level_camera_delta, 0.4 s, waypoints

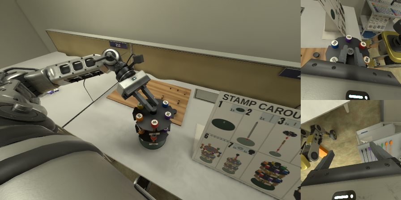R 496 199 -365, 0 100 0, 85 0 -52, 110. L 6 261 238, 66 54 -52, -62 0 -78, 21. Base. Head 31 45. Camera 481, 0 70 71, 100 0 0

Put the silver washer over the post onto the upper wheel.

L500502500500500500515 B500500500 E499500
